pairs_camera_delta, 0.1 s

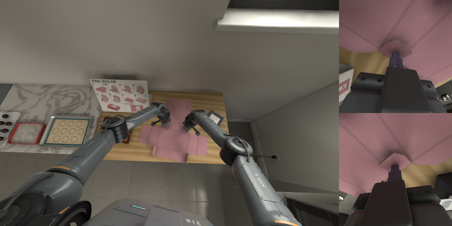R 142 127 958, 0 37 93, 64 -71 28, 0. L -38 91 973, 0 36 93, 27 90 -35, 0. Base. Head 12 69. Camera 974, 0 -36 -93

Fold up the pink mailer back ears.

R: position x=-5 y=+3 z=+10 rotation rx=+0.1 ry=+0.0 rz=+0.0 | L: position x=+5 y=+5 z=+9 rotation rx=+0.1 ry=+0.1 rz=+0.0 grip=+1 | base forward=+0 left=+0 turn_left=+0.0 | head pan=+0.1 tilt=+0.0
